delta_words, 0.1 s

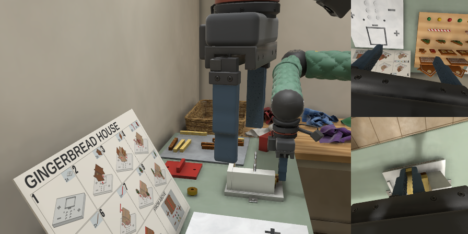R 303 410 878, 0 100 0, -25 0 -97, 12. L 71 106 340, 0 100 0, -43 0 -90, 110. Base. Camera 453, 0 25 97, 100 2 0

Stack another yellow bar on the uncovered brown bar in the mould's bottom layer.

R left 5 away 1 tipaway 0 close 1 L right 0 B500500500
